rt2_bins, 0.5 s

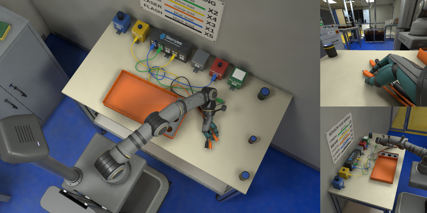R 438 -326 11, -19 -71 -68, -97 25 0, 6, tips 14 25 105, 13 51 106, 5 37 62. Base. Camera -31 -352 1619, 28 20 -94, 50 -87 -3

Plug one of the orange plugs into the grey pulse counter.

0 128 128 149 128 128 128 255 129 140 123 130 116 123 128 128 125 128 128 128
